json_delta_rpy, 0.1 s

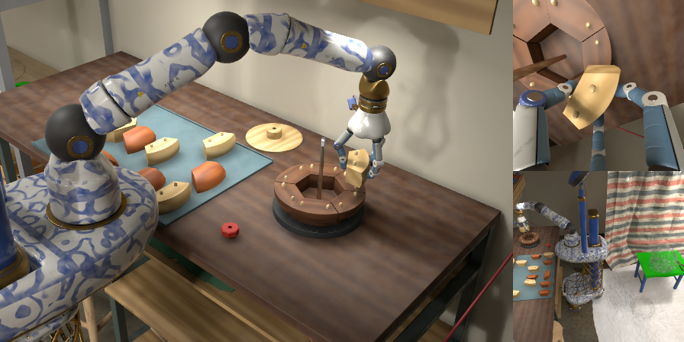R 597 -318 143, -1 1 -100, 51 -86 -1, 54, tips 0 -42 147, 27 16 145, -27 16 145. Base. Camera -479 -956 918, 62 56 -54, 67 -74 1

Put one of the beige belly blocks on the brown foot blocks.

{"arm": {"position": {"x": -0.1, "y": 0.5, "z": -10.6}, "grip": 0.27}}
